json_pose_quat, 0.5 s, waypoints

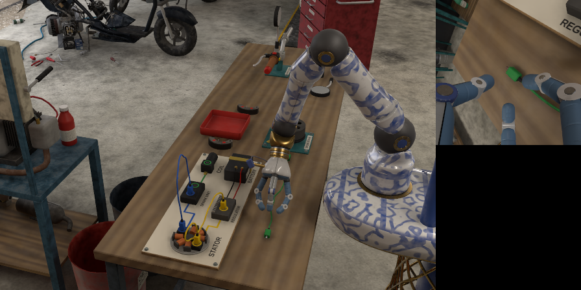R 377 144 916, -1 65 -76, 4 -76 -65, 41, tips 0 -29 147, 25 14 146, -25 14 147. Base. Camera 189 1355 1857, 24 -82 -51, -96 -28 0
{"arm": {"position": [0.377, 0.144, 0.916], "rotation": [0.349, -0.937, -0.019, -0.004], "gripper": 0.041, "thumb": [0.000, -0.029, 0.147], "index": [0.025, 0.014, 0.146], "middle": [-0.025, 0.014, 0.147]}, "base": [0.000, 0.000, 0.000]}

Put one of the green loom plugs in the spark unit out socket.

{"arm": {"position": [0.373, 0.139, 0.909], "rotation": [0.350, -0.937, -0.016, 0.002], "gripper": 0.040, "thumb": [0.000, -0.027, 0.147], "index": [0.024, 0.013, 0.147], "middle": [-0.023, 0.013, 0.147]}}
